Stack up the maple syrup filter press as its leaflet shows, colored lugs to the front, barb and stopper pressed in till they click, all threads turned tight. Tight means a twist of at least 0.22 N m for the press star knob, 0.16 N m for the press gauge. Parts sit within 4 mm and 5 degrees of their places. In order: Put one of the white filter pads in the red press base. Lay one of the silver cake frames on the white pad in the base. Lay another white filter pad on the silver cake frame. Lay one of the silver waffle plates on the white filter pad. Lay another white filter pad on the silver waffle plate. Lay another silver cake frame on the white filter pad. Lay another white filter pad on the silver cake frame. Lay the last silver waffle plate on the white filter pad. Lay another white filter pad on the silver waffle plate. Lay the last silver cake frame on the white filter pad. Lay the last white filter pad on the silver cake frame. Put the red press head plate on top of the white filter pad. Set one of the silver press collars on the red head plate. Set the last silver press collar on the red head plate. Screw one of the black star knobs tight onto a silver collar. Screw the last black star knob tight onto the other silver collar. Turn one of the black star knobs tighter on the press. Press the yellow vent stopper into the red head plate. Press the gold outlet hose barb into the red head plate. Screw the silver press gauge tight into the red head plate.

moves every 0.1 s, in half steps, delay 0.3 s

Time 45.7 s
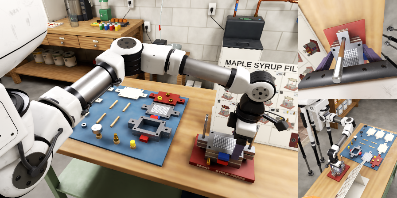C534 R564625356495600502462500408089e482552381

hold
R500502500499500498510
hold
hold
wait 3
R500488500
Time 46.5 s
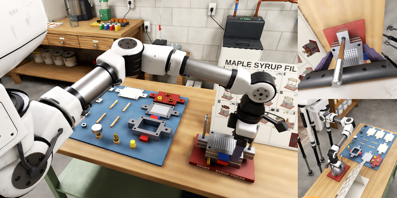C534 R564625356495600502461500408100e482552381

R500468500
R500438500
R500414500
R498396501
R494390505
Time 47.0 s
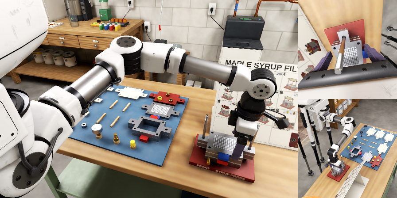C534 R564619356496600502461500408099e481550381

R480398523500500500500
R462416547
R443446571
R433476582
R426500588
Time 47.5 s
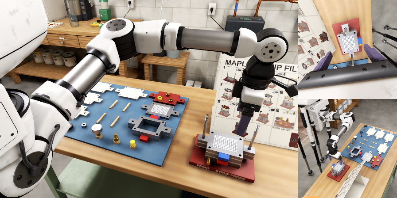C534 R562596359496600502461500408099e478540380

R427508589499500498500
R425512590
R425516590
R427520590
R429524589
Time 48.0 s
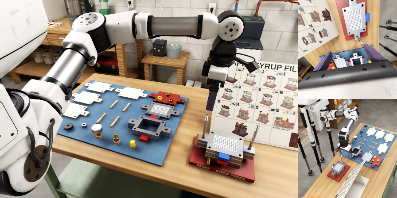C534 R543592383498600501461500408099e455537389

R428526587
R428530587
R428530587500500500500
R428532587
R428532587499498498500
